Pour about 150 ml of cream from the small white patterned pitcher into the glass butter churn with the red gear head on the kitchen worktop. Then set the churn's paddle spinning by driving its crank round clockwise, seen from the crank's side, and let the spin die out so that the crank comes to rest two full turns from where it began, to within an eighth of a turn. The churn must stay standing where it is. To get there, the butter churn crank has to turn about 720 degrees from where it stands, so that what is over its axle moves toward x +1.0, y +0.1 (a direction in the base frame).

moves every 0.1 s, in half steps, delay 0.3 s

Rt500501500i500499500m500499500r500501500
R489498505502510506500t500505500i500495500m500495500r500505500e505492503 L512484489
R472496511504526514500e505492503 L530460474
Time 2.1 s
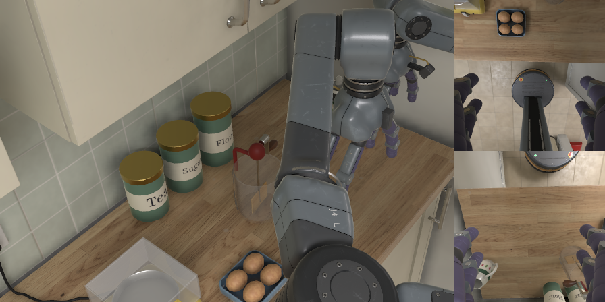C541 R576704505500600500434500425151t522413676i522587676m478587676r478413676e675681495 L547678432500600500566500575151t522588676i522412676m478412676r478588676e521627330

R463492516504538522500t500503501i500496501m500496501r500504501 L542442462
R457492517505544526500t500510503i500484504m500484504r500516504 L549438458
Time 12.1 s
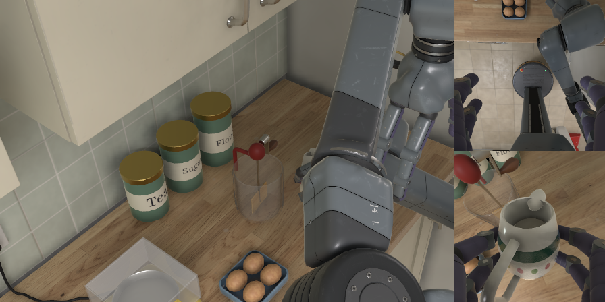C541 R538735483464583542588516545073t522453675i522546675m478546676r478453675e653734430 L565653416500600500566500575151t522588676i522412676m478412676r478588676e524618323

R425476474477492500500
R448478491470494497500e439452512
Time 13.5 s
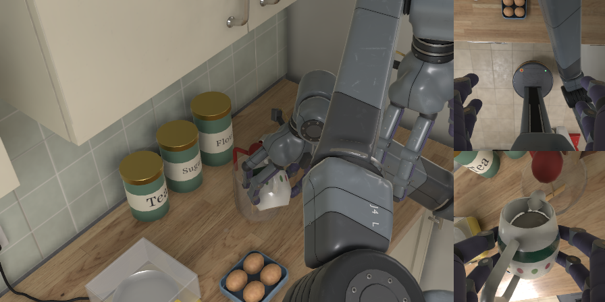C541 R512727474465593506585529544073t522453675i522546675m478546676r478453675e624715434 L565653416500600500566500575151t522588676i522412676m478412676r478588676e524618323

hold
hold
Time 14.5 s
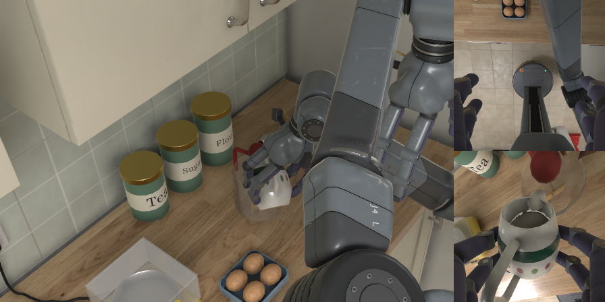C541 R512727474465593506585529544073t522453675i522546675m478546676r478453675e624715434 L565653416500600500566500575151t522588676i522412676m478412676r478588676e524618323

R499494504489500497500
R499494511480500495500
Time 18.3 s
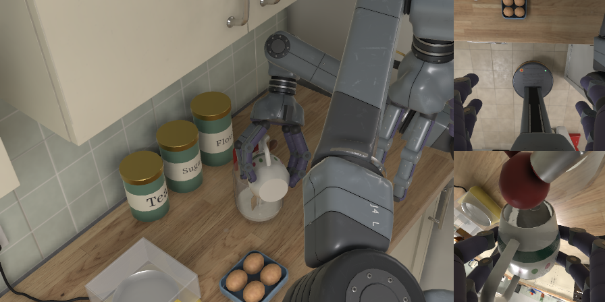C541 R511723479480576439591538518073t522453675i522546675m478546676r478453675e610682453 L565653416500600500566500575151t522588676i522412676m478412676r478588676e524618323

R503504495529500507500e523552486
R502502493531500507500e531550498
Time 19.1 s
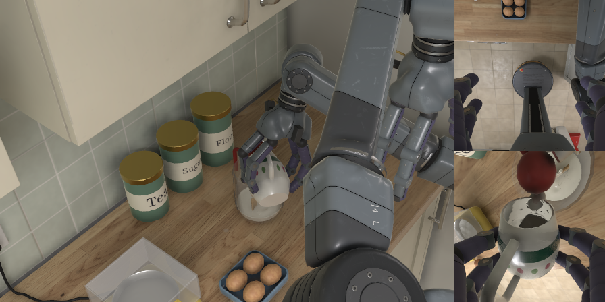C541 R512726477471593476587536534073t522453675i522546675m478546676r478453675e618704446 L565653416500600500566500575151t522588676i522412676m478412676r478588676e524618323

R504500491516498504500
hold
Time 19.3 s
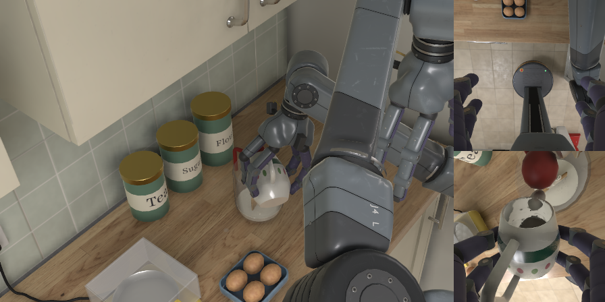C541 R512726476469594488587533538073t522453675i522546675m478546676r478453675e621708444 L565653416500600500566500575151t522588676i522412676m478412676r478588676e524618323

hold
hold
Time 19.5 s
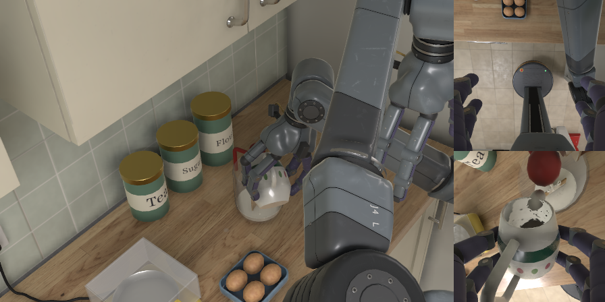C541 R512726475467594496585531541073t522453675i522546675m478546676r478453675e623711442 L565653416500600500566500575151t522588676i522412676m478412676r478588676e524618323

hold
hold
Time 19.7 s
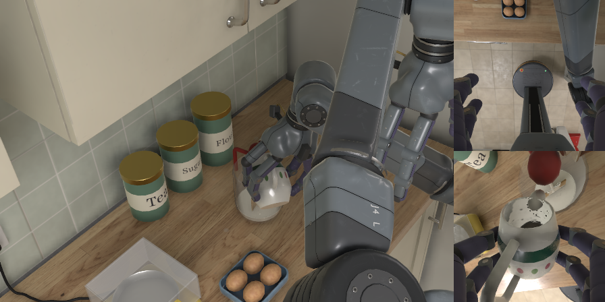C541 R512726475467594497585531542073t522453675i522546675m478546676r478453675e624712442 L565653416500600500566500575151t522588676i522412676m478412676r478588676e524618323

R499496498
hold
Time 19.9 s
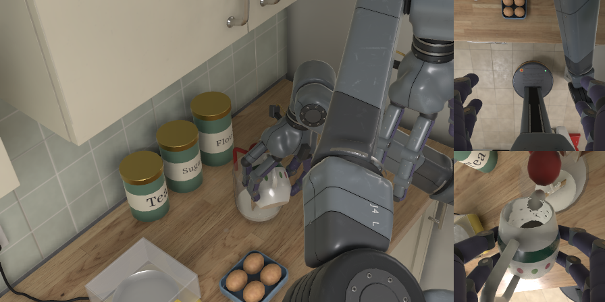C541 R512727475467594497585531542073t522453675i522546675m478546676r478453675e624712442 L565653416500600500566500575151t522588676i522412676m478412676r478588676e524618323

hold
hold
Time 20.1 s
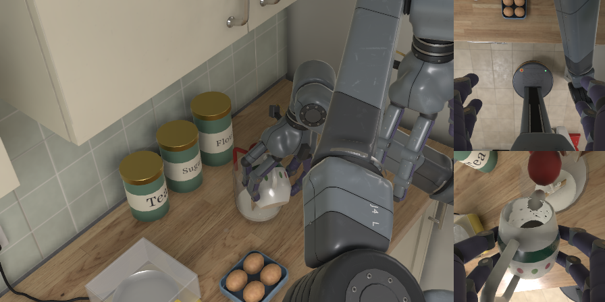C541 R512727475467594497585531542073t522453675i522546675m478546676r478453675e624712442 L565653416500600500566500575151t522588676i522412676m478412676r478588676e524618323

R502500493511502501500
R505504486522502505500
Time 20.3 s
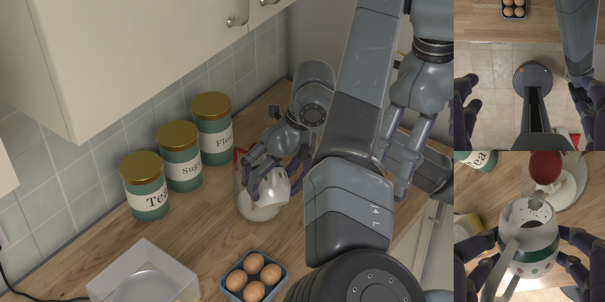C541 R512726475467594497585531542073t522453675i522546675m478546676r478453675e624712442 L565653416500600500566500575151t522588676i522412676m478412676r478588676e524618323

R506508484531500507500
R513510488533500506500
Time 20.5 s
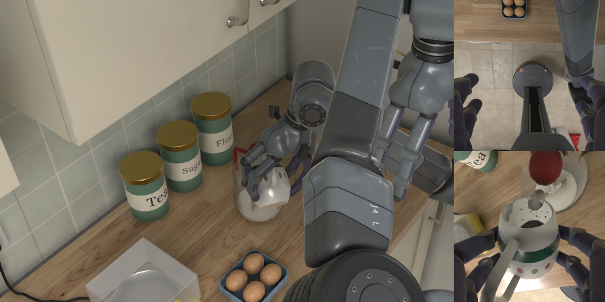C541 R512726475467594498585531542073t522453675i522546675m478546676r478453675e624712442 L565653416500600500566500575151t522588676i522412676m478412676r478588676e524618323

R531512507533502506500e552536509
R551518530530506505500e565538518
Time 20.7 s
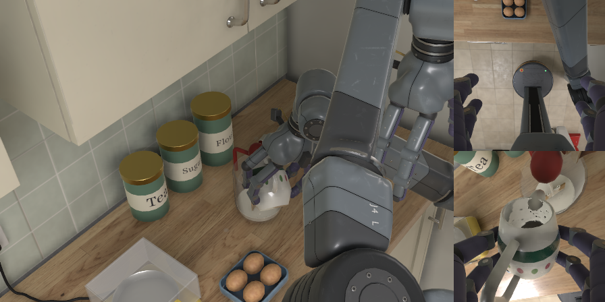C541 R512727474465593507585529544073t522453675i522546675m478546676r478453675e626715441 L565653416500600500566500575151t522588676i522412676m478412676r478588676e524618323

R566520549523508502500e567536520
R573518560519510501500e567530520
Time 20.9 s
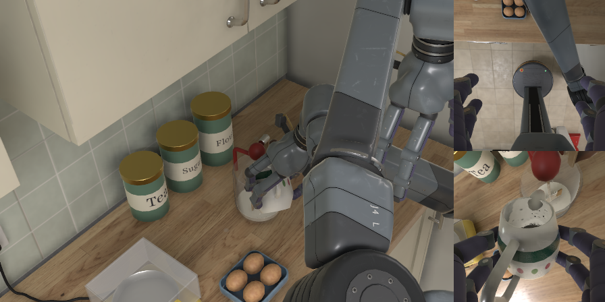C541 R514729473463591519584525548073t522453675i522546675m478546676r478453675e630718440 L565653415500600500566500575151t522588676i522412676m478412676r478588676e524618323

R576516563516510500500e567524520
R576516563514510498500e567520518
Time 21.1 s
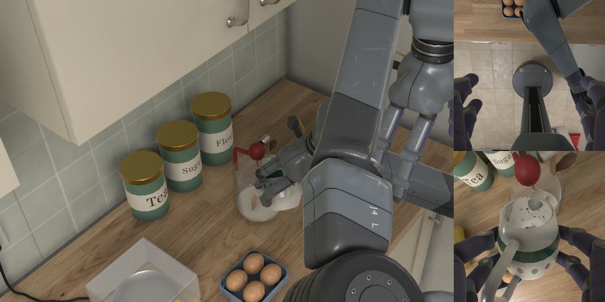C541 R520731478462587530585521548073t522453675i522546675m478546676r478453675e637723442 L565653416500600500566500575151t522588676i522412676m478412676r478588676e524618323

R576516563514510498500e567518518
R574518563516510498500e569516517
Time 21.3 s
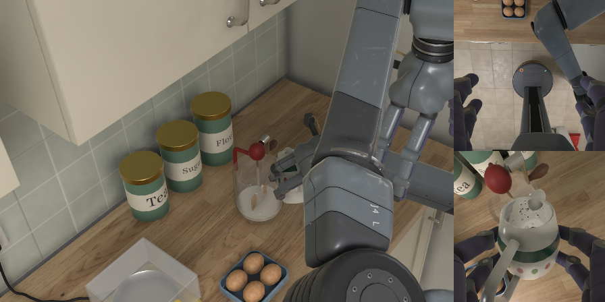C541 R529733485463585538587518546073t522453675i522546675m478546676r478453675e645726444 L565653416500600500566500575151t522588676i522412676m478412676r478588676e524618323

R575518565516512500500e570512515
R577516565515512500500e571508513
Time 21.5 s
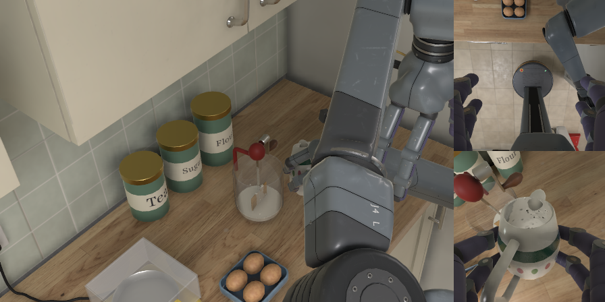C541 R537735493464583544589515543073t522453675i522546675m478546676r478453675e653729446 L565653416500600500566500575151t522588676i522412676m478412676r478588676e524618323

R576516563515510500500e569506511
R574518563516510498500e569504511
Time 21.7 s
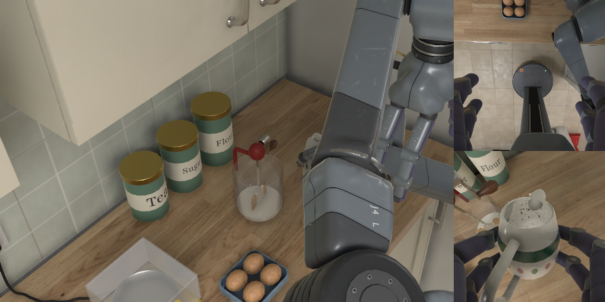C541 R545737500466580550590512541073t522453675i522546675m478546676r478453675e660731448 L565653416500600500566500575151t522588676i522412676m478412676r478588676e524618323

R571518566516510498500e565500510
R566516572516512500500e559496512
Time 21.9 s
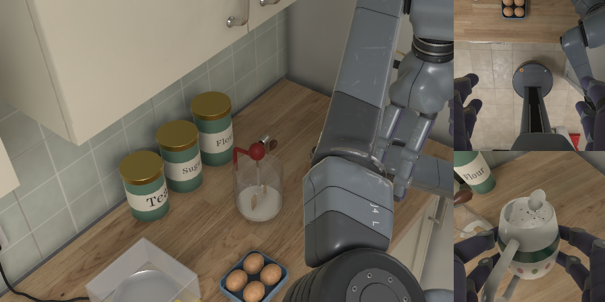C541 R554739508468577556592511538073t522453675i522546675m478546676r478453675e669732450 L565653416500600500566500575151t522588676i522412676m478412676r478588676e524618323

R548516581515510500500e539492517
R527514590515510500500e516488521
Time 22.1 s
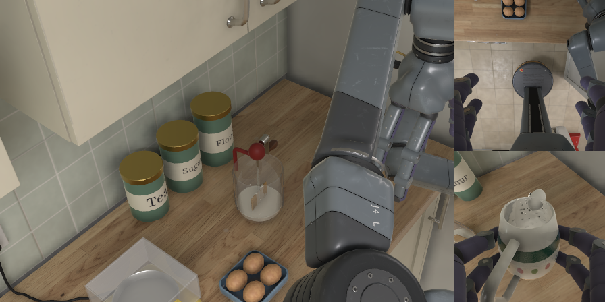C541 R562741515471573561593508535073t522453675i522546675m478546676r478453675e676732451 L565653416500600500566500575151t522588676i522412676m478412676r478588676e524618323

R508512595514510498500e494486524
R494512597512508499500e476484527
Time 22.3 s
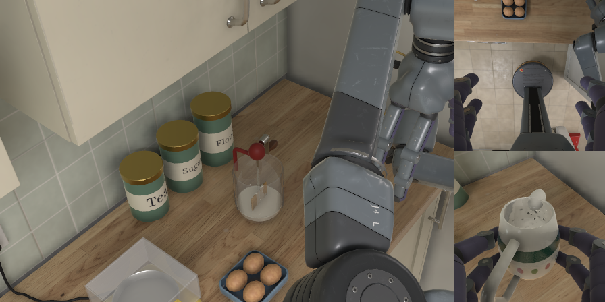C541 R568742521473570566594507532073t522453675i522546675m478546676r478453675e683732452 L565653416500600500566500575151t522588676i522412676m478412676r478588676e524618323

R486508599513508501500e468484529
R486508599513508501500e464482528
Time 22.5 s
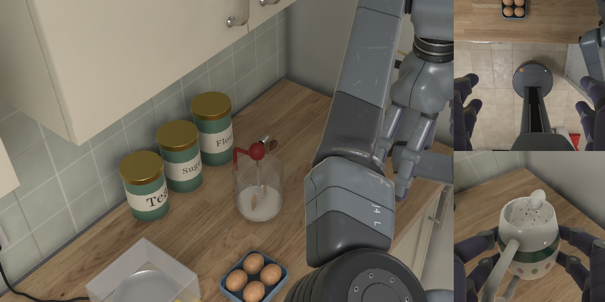C541 R571745534476566571596505528073t522453675i522546675m478546676r478453675e685730455 L566653416500600500566500575151t522588676i522412676m478412676r478588676e524618323

R486508599511506501500e452488514
R486508597511506501500e441490505
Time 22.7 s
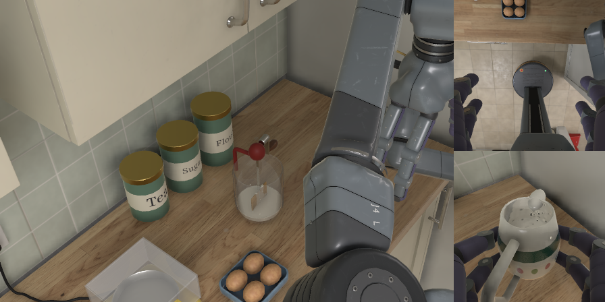C541 R570746546479563575597503525073t522453675i522546675m478546676r478453675e683729458 L565653416500600500566500575151t522588676i522412676m478412676r478588676e524618323

R484510589511506501500
R484512581511506501500
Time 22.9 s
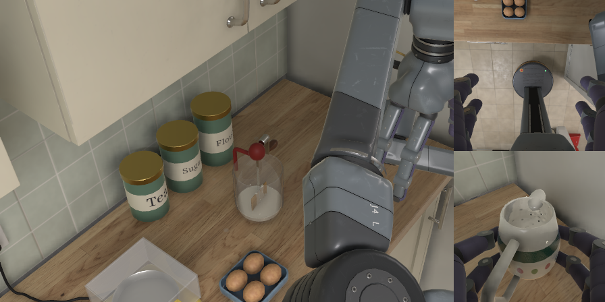C541 R569747557481559578597502522073t522453675i522546675m478546676r478453675e679727461 L565653416500600500566500575151t522588676i522412676m478412676r478588676e524618323

R487518569510504499500
R489526554508504500500
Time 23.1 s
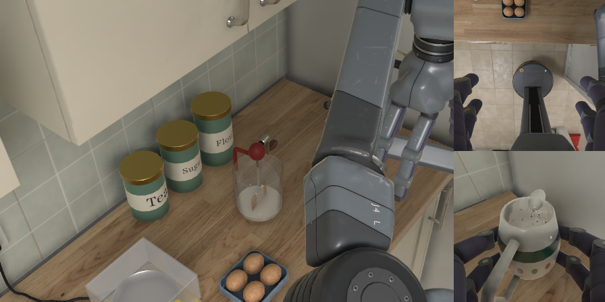C541 R568748568483556581598501520073t522453675i522546675m478546676r478453675e672726461 L566653416500600500566500575151t522588676i522412676m478412676r478588676e524618323

R495530536
R497534519502500501500e473500491
